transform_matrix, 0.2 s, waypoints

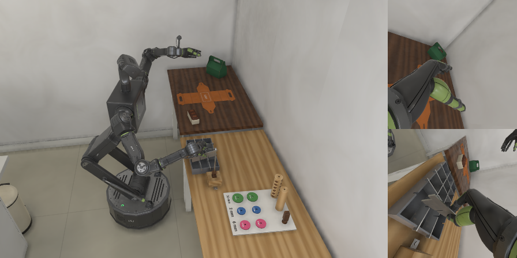R 542 -222 107, 53 21 -82, -28 96 6, 0, tips 14 38 125, 23 49 125, 7 53 125, -10 43 56, -22 42 51. L 442 474 451, 97 4 -25, 10 -97 24, 96, tips 15 12 123, 21 -106 124, 4 -106 125, -13 -107 122, -28 -104 102. Base. Camera 618 -1647 1441, -8 78 -62, 99 10 1
right matrix: -0.800 -0.282 0.530 0.542 -0.198 0.957 0.211 -0.222 -0.567 0.064 -0.821 0.107; gripper: 0.000; thumb: 0.014 0.038 0.125; index: 0.023 0.049 0.125; middle: 0.007 0.053 0.125; ring: -0.010 0.043 0.056; little: -0.022 0.042 0.051
left matrix: 0.229 0.097 0.969 0.442 0.258 -0.966 0.036 0.474 0.939 0.241 -0.246 0.451; gripper: 0.096; thumb: 0.015 0.012 0.123; index: 0.021 -0.106 0.124; middle: 0.004 -0.106 0.125; ring: -0.013 -0.107 0.122; little: -0.028 -0.104 0.102
base: 0.000 0.000 0.000

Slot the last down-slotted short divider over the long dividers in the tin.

right matrix: -0.794 -0.299 0.528 0.546 -0.211 0.952 0.222 -0.220 -0.570 0.065 -0.819 0.095; thumb: 0.019 0.062 0.115; index: 0.021 0.043 0.122; middle: 0.006 0.043 0.120; little: -0.021 0.041 0.052
left matrix: 0.227 0.095 0.969 0.441 0.256 -0.966 0.035 0.473 0.939 0.241 -0.244 0.452
